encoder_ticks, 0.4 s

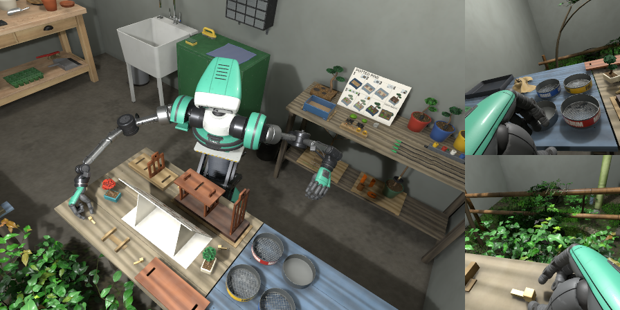R joints 69 65 -66 58 119 -36 8, 659 -457 850, 25 62 -74, 92 -39 -2, 15, tips 15 25 125, 15 67 125, 6 44 75, -10 40 66, -22 39 59. L joints -46 46 90 112 112 -73 -11, 314 530 1042, 32 -34 -88, -95 -9 -31, 29, tips 15 -25 124, 21 -68 125, 4 -69 125, -12 -69 122, -28 -72 109. Torso joints 202. Base. Camera 1291 350 2112, -71 -15 -69, -28 96 9
2835,2782,1296,2713,3407,1637,2135,15,15,25,125,15,67,125,6,44,75,-10,40,66,-22,39,59,1519,2567,3071,3327,3317,1220,1918,29,15,-25,124,21,-68,125,4,-69,125,-12,-69,122,-28,-72,109,202,0,0,2048

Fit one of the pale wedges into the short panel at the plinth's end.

2820,2757,1297,2705,3402,1659,2126,15,15,25,125,15,68,125,6,44,75,-10,40,66,-21,39,59,1519,2567,3071,3327,3317,1221,1918,29,15,-24,124,21,-68,125,4,-69,125,-12,-69,122,-28,-71,109,202,0,0,2048
